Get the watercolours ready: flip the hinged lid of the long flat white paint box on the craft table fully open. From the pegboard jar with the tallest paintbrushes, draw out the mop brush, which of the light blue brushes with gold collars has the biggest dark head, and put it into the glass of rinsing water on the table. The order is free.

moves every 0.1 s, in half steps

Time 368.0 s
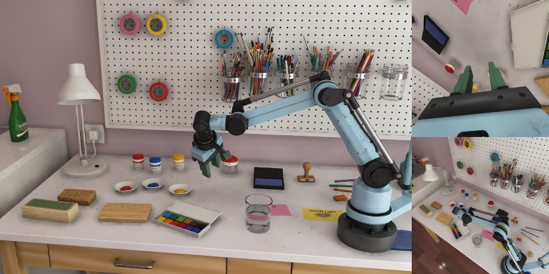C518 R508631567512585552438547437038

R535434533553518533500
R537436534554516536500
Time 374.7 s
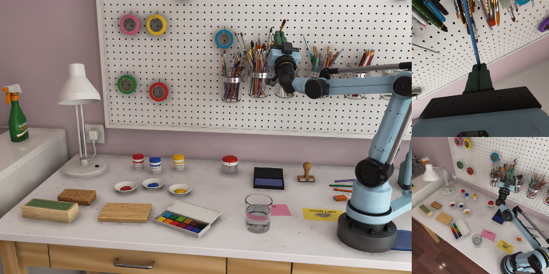C518 R563528613496442582402486485006

R494456378489472508500
R481502383473462518500
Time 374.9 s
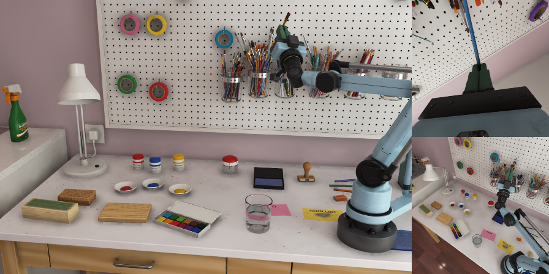C518 R562525601489446584405481475006

R476530401456460525500
R473546419444462528500
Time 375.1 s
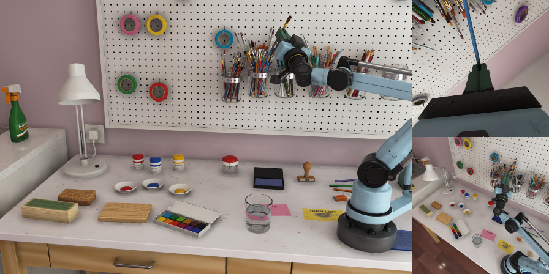C518 R560528592481459589411468467006

R473554430436466524500
R472560436431470517500
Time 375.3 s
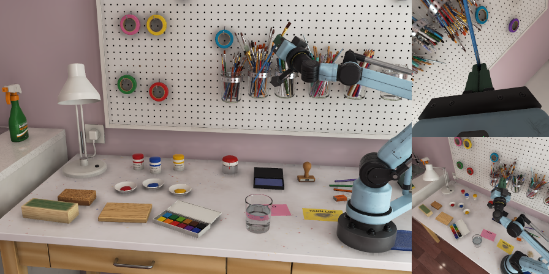C518 R558532587476472593416458465006

R472566436428472510500
R471570434428476506500
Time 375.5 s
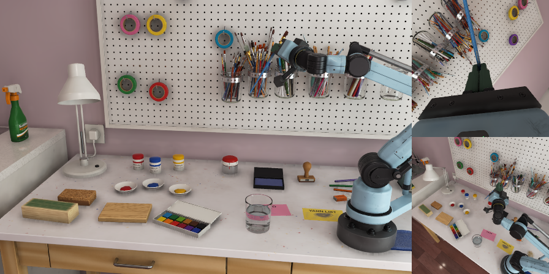C518 R555540579465500594422444471006

R470576431426480501500
R471580429425486498500
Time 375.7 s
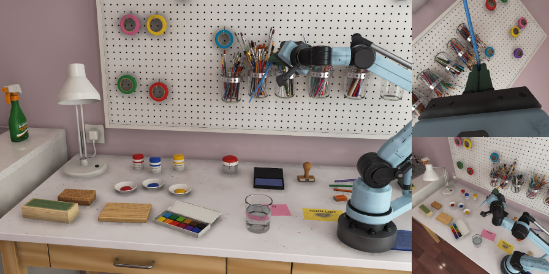C518 R552547572459522589424439480006

R472584427422490494500
R473590426423496493500
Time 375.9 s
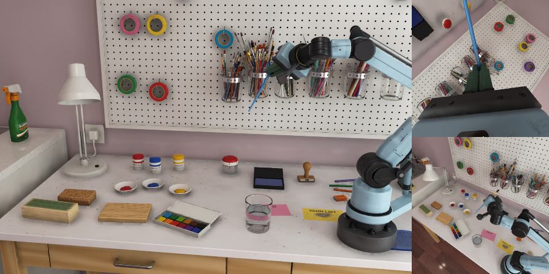C518 R550553567458539582423437491006

R475592425422500490500
R477592426423506493500
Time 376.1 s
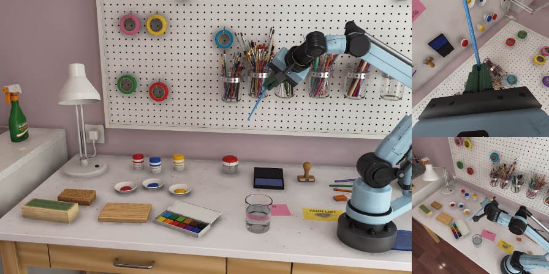C518 R547565558460565565420440511006

R478590428422510494500
R477590430423512497500
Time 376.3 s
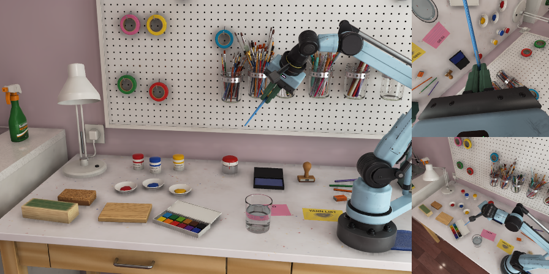C518 R545573551464580548420447528006

R476588432422514499500
R477588435422516503500
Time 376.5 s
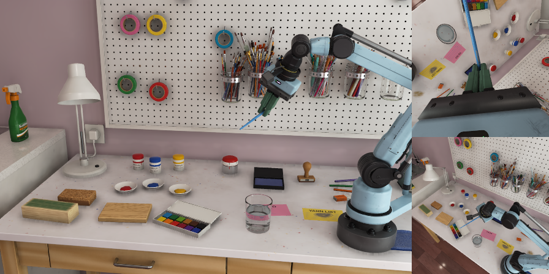C518 R543582545466590528422457545006

R478584437425516507500
R477582439426518514500
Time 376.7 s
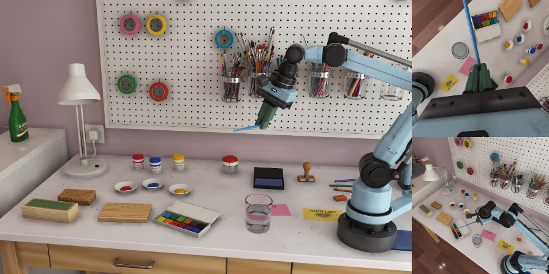C518 R541590539465593507426468559006

R477578444428518518500
R476578450427518524500
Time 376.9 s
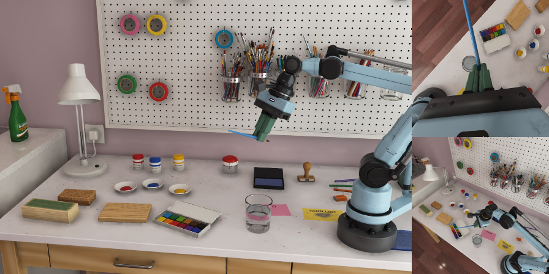C518 R538598533458590487432479570006

R475578456431516526500
R478578464442512527500
